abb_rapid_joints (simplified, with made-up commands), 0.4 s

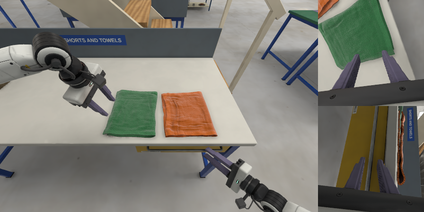R joints -17 58 -41 96 -143 -27 -78, 378 -233 742, 76 57 -30, 37 -1 93, 30. L joints 86 53 -83 114 -101 82 -45, 479 201 971, 24 -10 -97, -93 27 -26, 55. Torso joints 390. Base. Head 0 49. Camera 148 0 1355, 65 0 -76, 0 -100 0
T_ROB_R: MoveAbsJ [-16.9,57.9,-41.5,96.1,-142.9,-26.6,-77.9], v10, fine, tool0;
T_ROB_R: g_MoveTo 30.5;
T_ROB_L: MoveAbsJ [85.5,53.1,-83.2,113.9,-100.8,82.2,-45.5], v10, fine, tool0;
T_ROB_L: g_MoveTo 55.3;
Set_torso [389.8];
Set_base [0.0,0.0,0.0];
Set_head [0.0,49.3];

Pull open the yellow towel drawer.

T_ROB_R: MoveAbsJ [-10.8,53.8,-44.6,92.8,-144.3,-23.6,-77.0], v100, fine, tool0;
